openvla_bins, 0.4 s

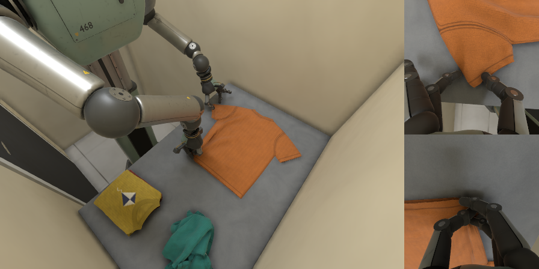R -38 81 877, 1 57 82, -76 -53 38, 0, tips 0 0 140, 23 -12 139, 0 14 148, -23 0 141. L 75 -167 1046, 34 71 62, -66 65 -38, 37, tips 0 28 145, 23 -102 130, 0 -27 146, -23 -102 130. Base. Camera 785, -2 -57 -82

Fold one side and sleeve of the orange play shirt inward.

128 128 128 128 128 128 0 128 128 128 128 128 128 128 128 128 128 128 128 128 127 131 129 129 127 84 128 129 128 128 128 128 128 128 128 128 128 128 128 128 128
